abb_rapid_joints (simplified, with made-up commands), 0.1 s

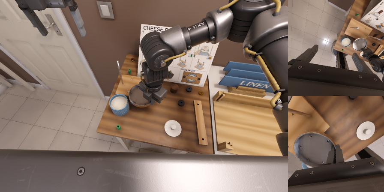R joints 98 2 -110 111 -69 1 -122, 407 -29 120, -1 -1 -100, -64 -77 1, 3. L joints 141 30 -121 105 -77 41 158, 480 258 417, 0 0 -100, 0 -100 0, 110. Torso joints 821. Base. Camera 117 1 642, 52 1 -85, 2 -100 0
T_ROB_R: MoveAbsJ [98.1,1.6,-109.8,111.4,-69.2,1.3,-121.9], v10, fine, tool0;
T_ROB_R: g_MoveTo 3.2;
T_ROB_L: MoveAbsJ [141.2,30.1,-120.9,105.3,-77.4,40.9,157.6], v10, fine, tool0;
T_ROB_L: g_MoveTo 110.0;
Set_torso [821.1];
Set_base [0.0,0.0,0.0];

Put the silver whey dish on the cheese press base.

T_ROB_R: MoveAbsJ [95.7,-2.5,-109.2,95.3,-70.4,4.6,-110.4], v800, fine, tool0;
T_ROB_R: g_MoveTo 0.0;
Set_base [0.1,0.0,0.0];
